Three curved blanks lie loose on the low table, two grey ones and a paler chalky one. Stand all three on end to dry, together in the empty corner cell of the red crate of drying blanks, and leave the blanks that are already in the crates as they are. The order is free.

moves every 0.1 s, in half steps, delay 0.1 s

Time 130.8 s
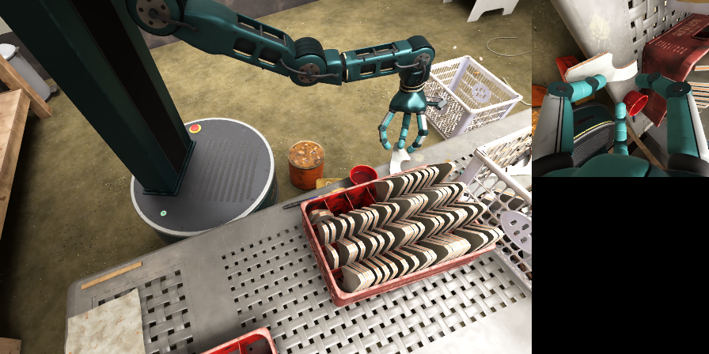C554 R581660388485575436452438438049t500468653i529516652m472516652e516602409

R509508519474536453500
R509514519479530448500
R506528516486522453500
R505538512494514463500
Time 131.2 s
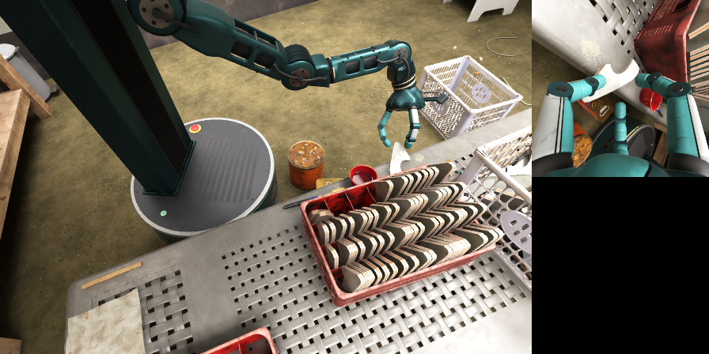C554 R583662392493568427419453464049t500468653i529516652m472516652e509610416

R503536505497506481500
R501526502
R500512500
R500504500500500500500
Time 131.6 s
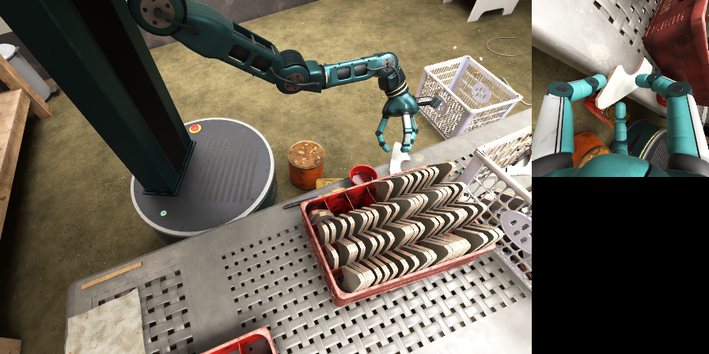C554 R584669393498567426412463469049t500468653i529516652m472516652e506614418

hold
hold
R500500500500502500500t500503500i498499500m502499500
R502500501500504500500t500509500i493496500m507496500
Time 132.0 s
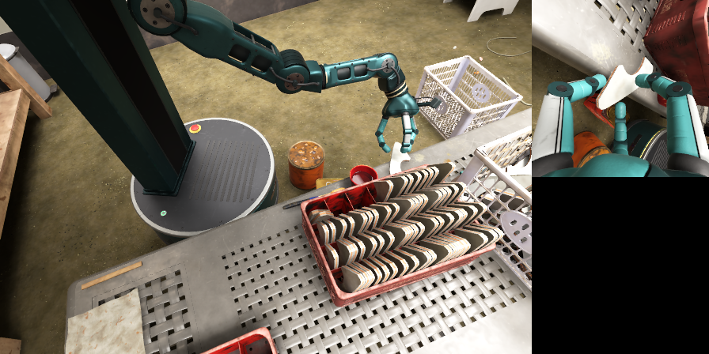C554 R584669393498567426412463469049t500468653i529516652m472516652e506614418

R504500501500506500500t500513500i490494500m510494500
R504500501500506500500t500513500i489494500m510494500
Rt500502499i497498499m502499499
Rt500506496i495497497m510494495
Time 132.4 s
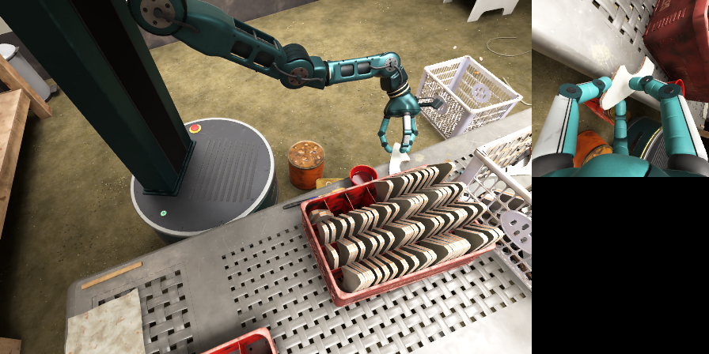C554 R585669393495567426411463473032t500477654i519511653m476514654e508611418

Rt500512493i489494493m518490490
R500498500t500517491i485491490m522488488
R501488498504500499500i488493493
R501476498511500499500t500517492m522488489
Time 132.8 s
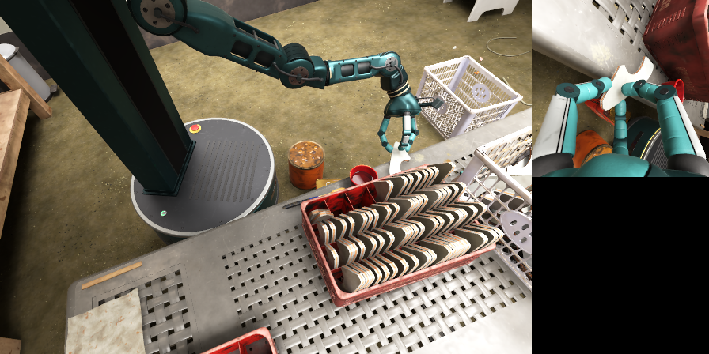C554 R585669393495567426411463473022t500477652i507504645m477513652e509611418

R499464496521500498500t500517493i498499500
R498458493532500497500
R499452489542500497500
R499450489547500497500
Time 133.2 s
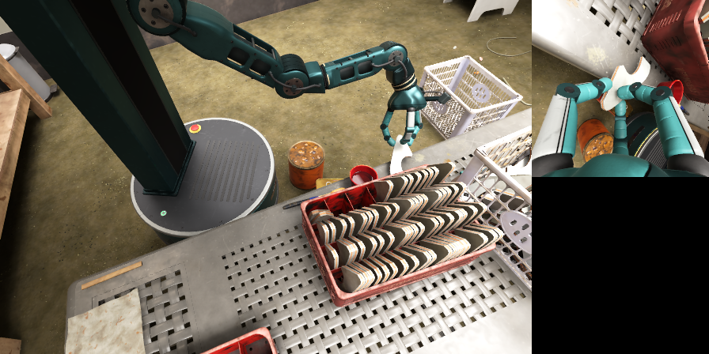C554 R584662393496580441411471466019t500478652i504502644m477513652e506615414

R500452492549502497500
R500458492547502497500
R500456492540500497500
R500456494530500498500
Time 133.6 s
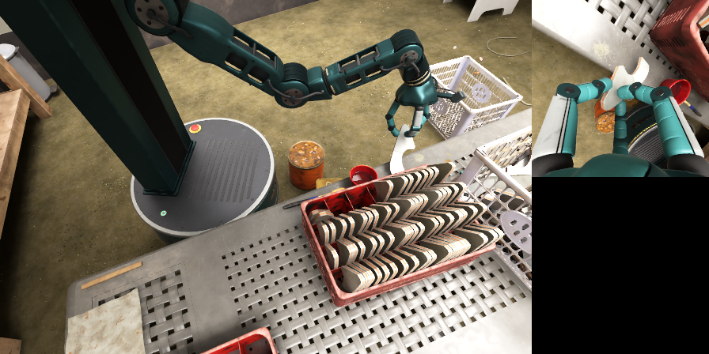C554 R585652392498596472410487459019t500478652i504502644m477513652e506615404

R501460496517500499500
R500470500
R500484500
hold
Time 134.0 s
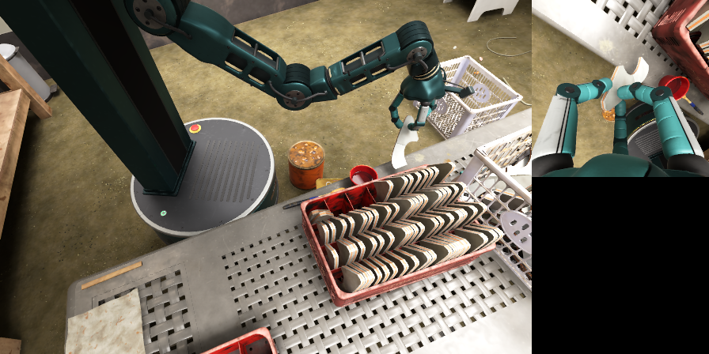C554 R585644391500598483410492457019t500478652i504502644m477513652e508612399

hold
R500498500499490504500
R502498499498480506500
R507496496498466508500
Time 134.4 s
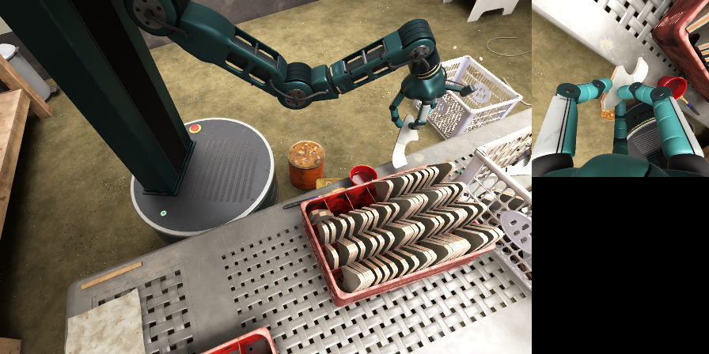C554 R585644391499598482412490453019t500478652i504502644m477513652e509612399

R510494494497454510500
R510492494496444513500
R510492494494438513500
R510492494492436512500
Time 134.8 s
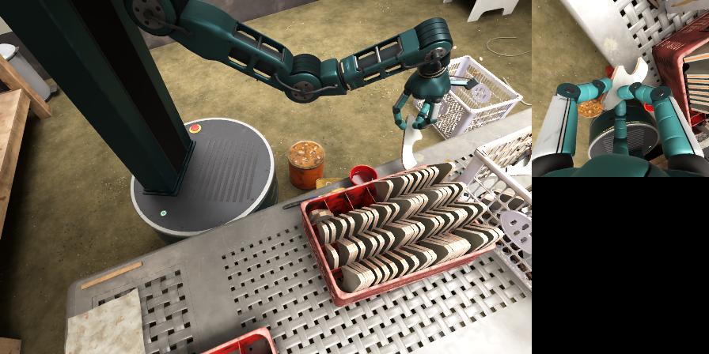C554 R587643390498598479436482425019t500478652i504502644m477513652e513605397

R510492494492436512500t500516493m523489489
R510490494492436512500m523489489
R508490494490436512500m523489489
R505492495489436509500m523489489
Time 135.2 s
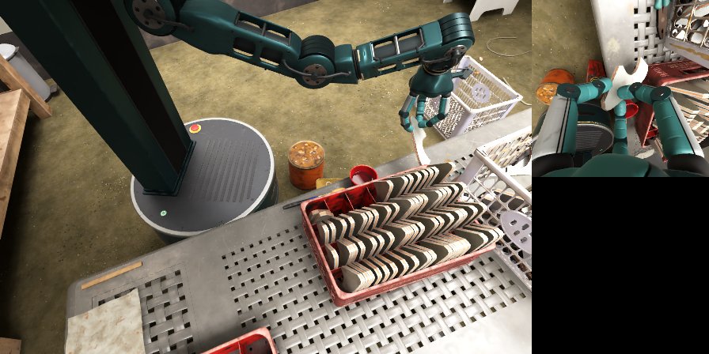C554 R589641389501596471486472405019t500478652i504502644m477513652e521591396

R505492495489436509500m523489489
R504492493487436511500m523489488
R505490491485436510500m523489488
R507492491483436510500m523489489
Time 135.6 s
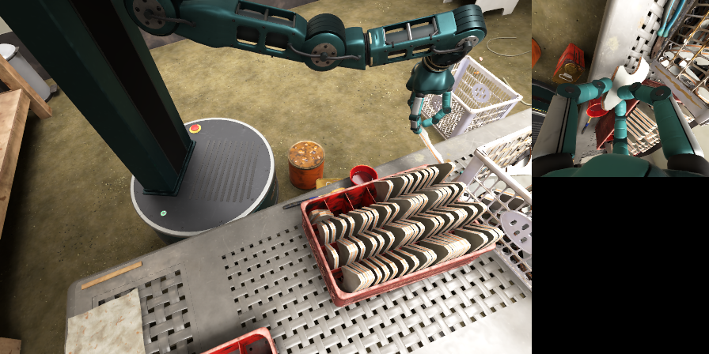C554 R590640387509593465528464411019t500478652i504502644m477513652e524584397

R509492490481436509500m523489488
R510492488479438509500m523489488
R510492486477438508500m523489488
R512492487476438510500m523489488
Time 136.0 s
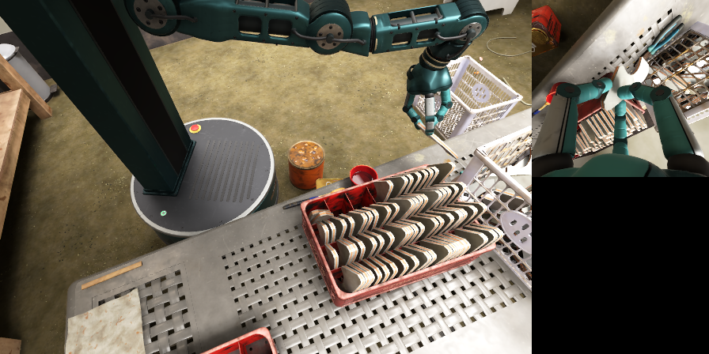C554 R592638384521589459567456440019t500478652i504502644m477513652e526576400

R513492489476440512500m523489488
R515488490476440512500m523489488
R515488490475440514500m523489488
R515490492475442516500m523489488
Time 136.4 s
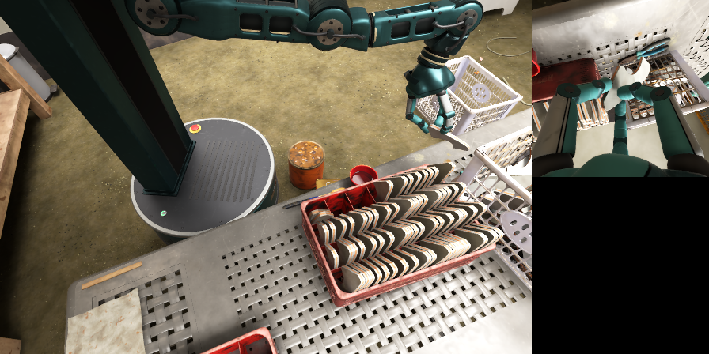C554 R596636382533584456589456484019t500478652i504502644m477513652e526576404

R514488494472442517500m523489488
R514488494472442519500m523489488
R512488495471444521500m523489488
R505484495471446523500m523489488
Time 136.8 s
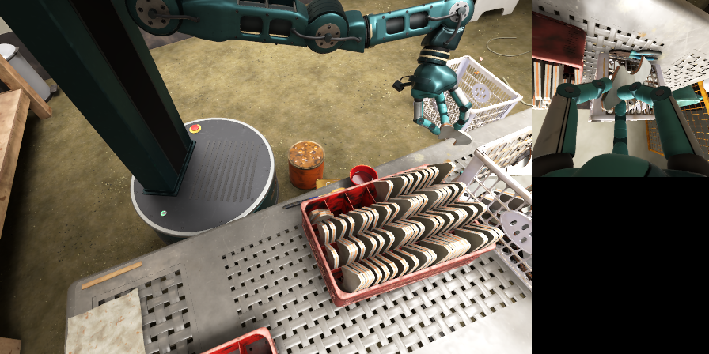C554 R599633380542580457590470532019t500478652i504502644m477513652e525580408

R497484495470450525500m523489488
R489482495473456523500m523489489
R479478494473460523500m523489488
R465476492475464524500m523489488
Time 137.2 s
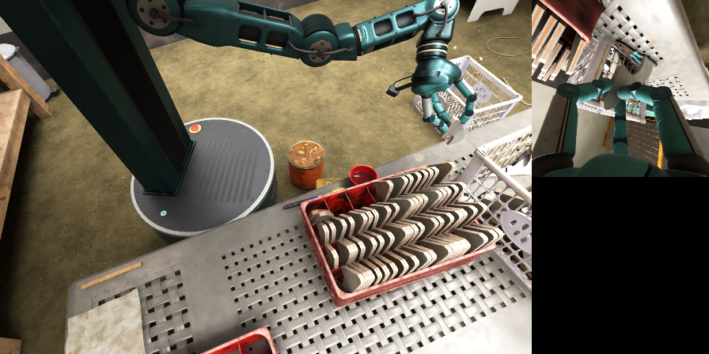C554 R598630379544578456575496566019t500478652i504502644m477513652e522590411

R453474489477468523500m523489488
R439470487479474521500m523490488
R426466483482480520500m523490488
R411466477484484518500m523490488
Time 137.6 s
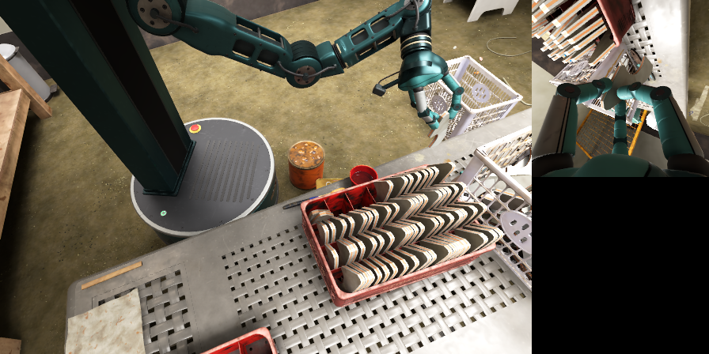C554 R587623376541578453557519580019t500478652i504502644m478513652e513605412

R398468471486486519500m523490489
R392472463491490518500m523490489
R391474459494496515500m523490489
R391478451494500515500m523490489
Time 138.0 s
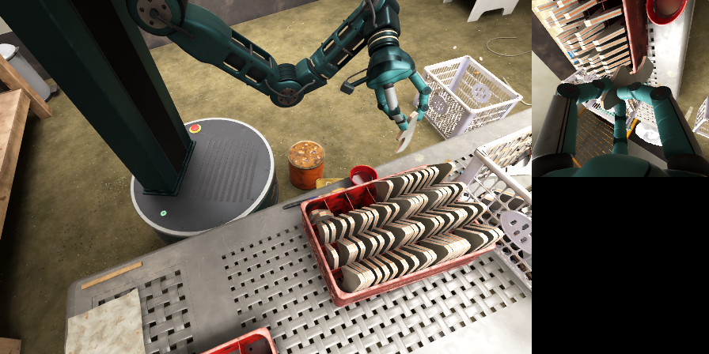C554 R564617369536579450546532583019t500478652i504502644m478513652e503619410

R394484447494504515500m523490489
R396488442494508515500m523490489
R400490436496512513500m523490489
R403494431498518514500m524490489
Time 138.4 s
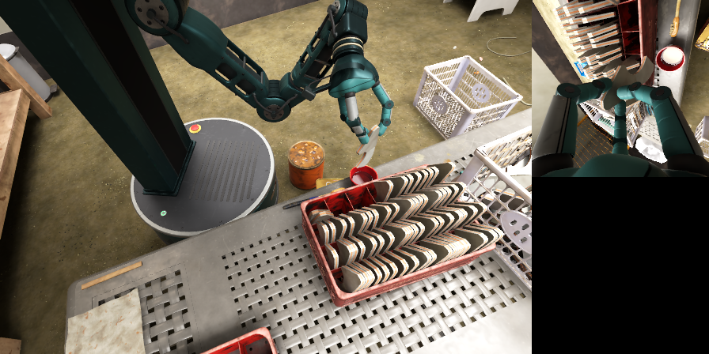C554 R541614357526580445545540580019t500478652i504502644m478513652e494626404

R407500430498520516500m524490488
R420504438498522516500m524490488
R436506447498524516500m524490488
R461508462498520514500m524490488
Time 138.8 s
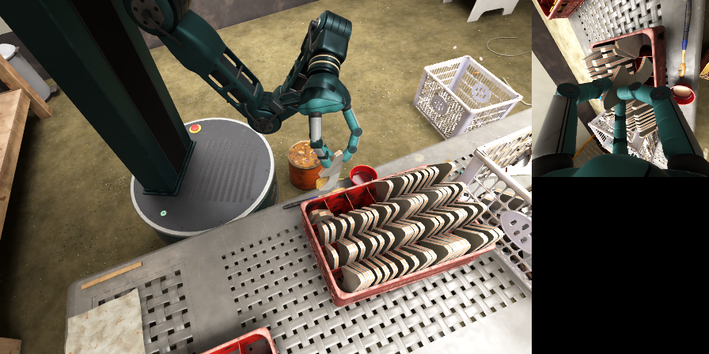C554 R522614343509581442551546572019t500478652i504502644m478513652e489629397

R479510478497516512500m524490488
R493506490m524490488
Rm524490488
Rm524490488
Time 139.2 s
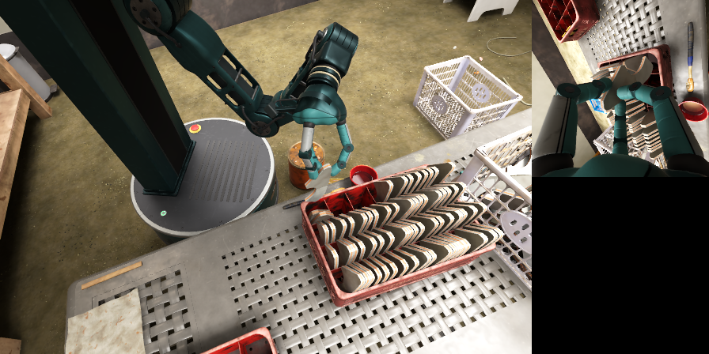C554 R517616338498580440555551566019t500478652i504502644m478513652e488630394

Rm524490488
Rm524490488
R501502498502502501500m524490488
R503504497506502502500m524490488
R504506495509502505500m524490488
R504508495511504505500m524490488
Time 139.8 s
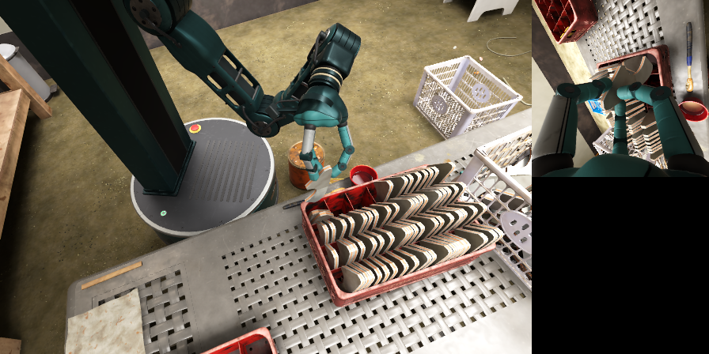C554 R518616337496582443555550567019t500478652i504502644m478513652e488629393

R505518495509504505500m524490488
R504528495508502502500t499516493m524490488
R501538496506500502500t499516493m524491488
R501546498t499516493m524491488
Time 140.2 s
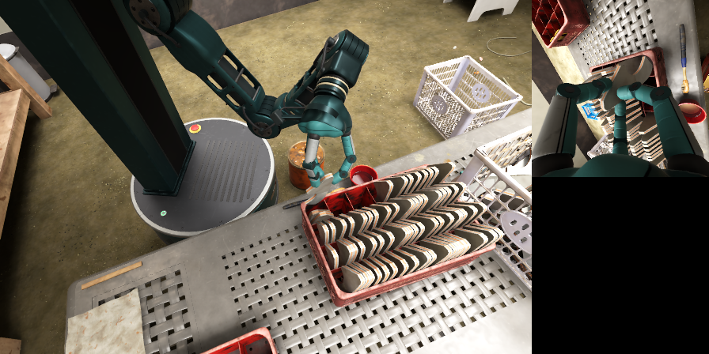C554 R518621336493585448555547569019t500478652i504502644m478513652e489628391

R500550500t499516493m524491488
R500550500t499516493m524491488
R502550501t499516493m524491488
R502550501t499516493m524491488
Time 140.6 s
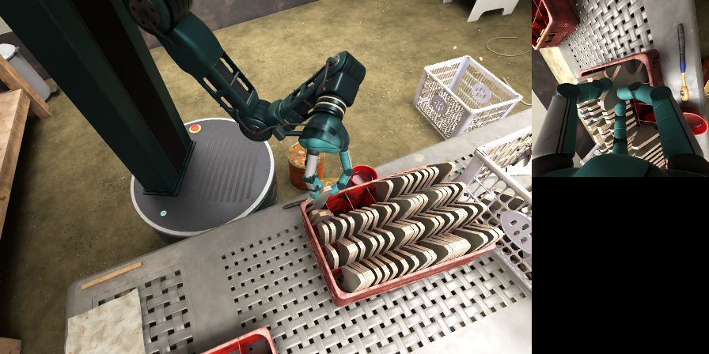C554 R518632336492586449555547570019t500478652i504502644m478513652e484632393

R500542500t499516493m524491488
R500532500t499516493m524491488
R500522500t499516493m524491488
R501514498t499516493m524491488
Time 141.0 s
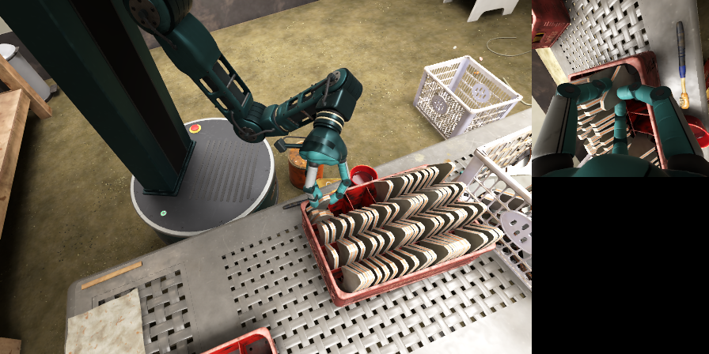C554 R518641336492586449555547569019t500478652i504502644m478513652e479634394

R501508498t499516493m524491488
R500502500t499516493m524491488
Rt499516493m524491488
Rt499516493m524491488
Rt499512495m519493492
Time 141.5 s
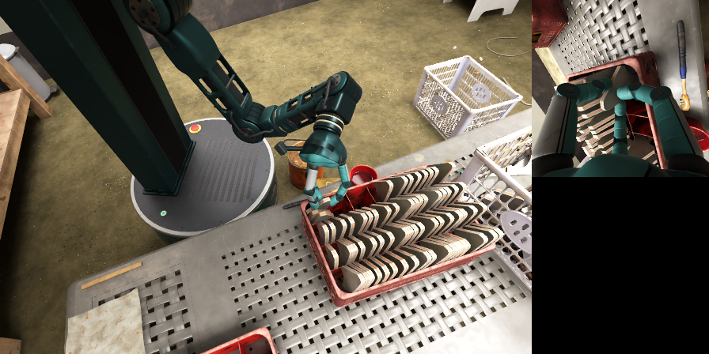C554 R519642336492585449555547569019t500477652i504502644m478513652e478635394

Rt500504499m507498498
Rt500499500m499500500
R499500502i501501500m499501500
R499498504t500499499i502501500m499501499
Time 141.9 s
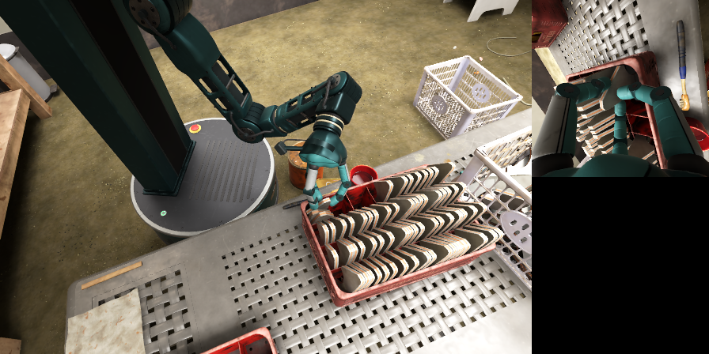C554 R519642336492586449555547570021t500475653i504502644m476514653e478635394

R499488504t500498499i503502500m499501499
R499478504t500495500i509505503m496502500
R497462510t500489500i520511506m491505500
R495450517t500485500i525515507m487508500
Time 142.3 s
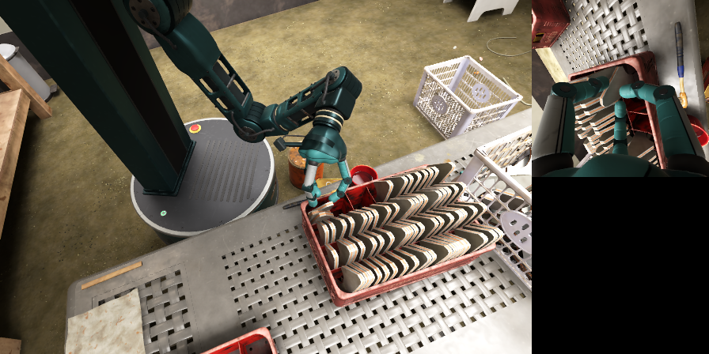C554 R518639337492586449555547570030t500472652i509505645m473515652e479635394

R494448521t500483500i527515506m484509500
R495454519t500483500i524514503m484510500
R496466515t500483500i521512501m483510500
R497480512t500482500i519511500m484509500
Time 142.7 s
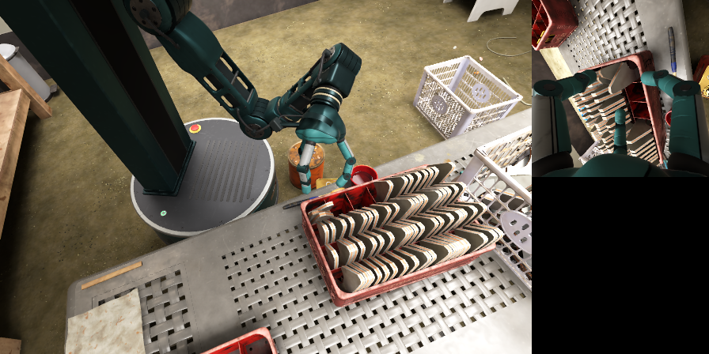C554 R517628341493586449555546570081t500451653i539523652m456526652e483632395

R498490506t500482500i518510500m484509500
Rt500482500i517510500m484509500
Rt500483500i517510500m484509500
Rt500484500i514508500
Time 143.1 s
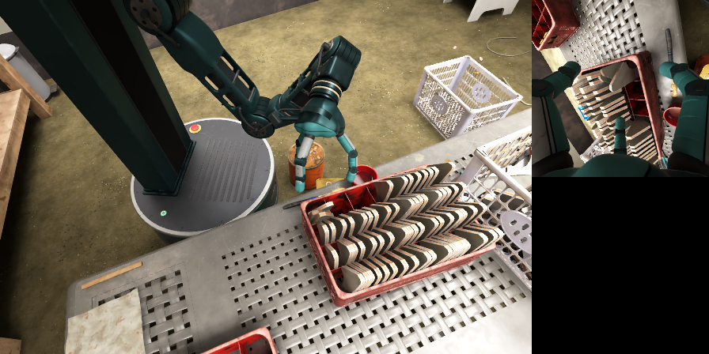C554 R517627343492586449555547570134t500425653i564537653m433539653e485632395

Rt500491500i509505500
Rt500495500m498501500
Rt500499500
hold
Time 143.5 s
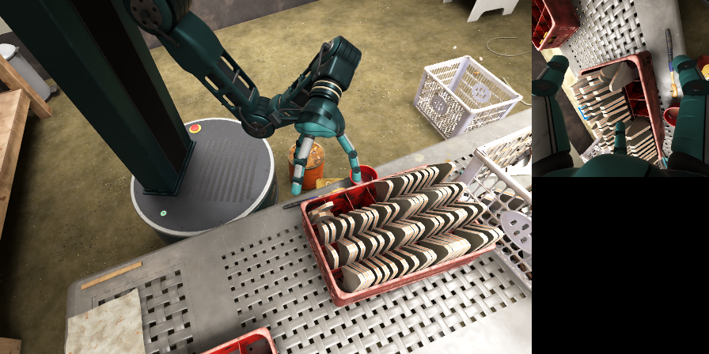C554 R517627342492586449555547570148t500415653i573542652m427542652e485632395

hold
hold
hold
hold
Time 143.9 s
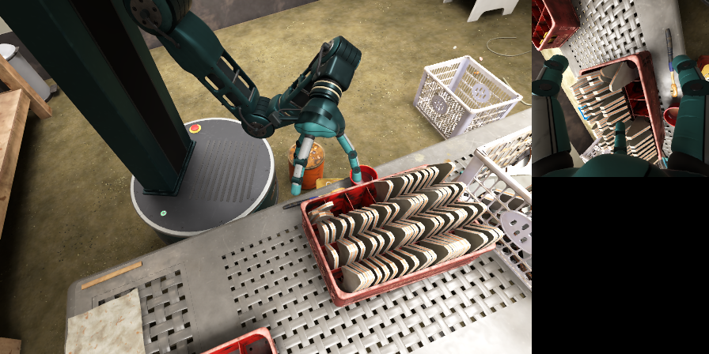C554 R517627342492586449555547570148t500415653i573542653m427542652e485632395

hold
hold
hold
hold
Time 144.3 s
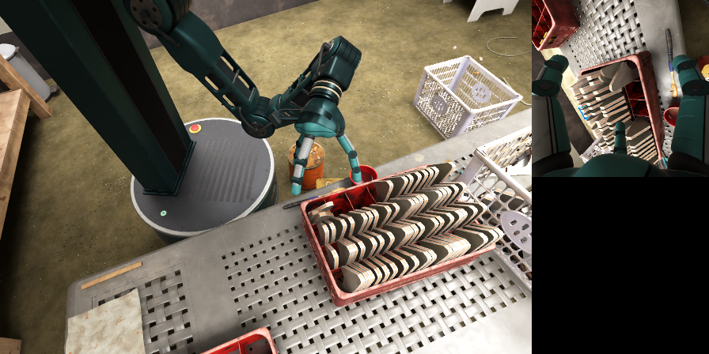C554 R517627342492586449555547570148t500415653i573542653m427542652e485632395

done
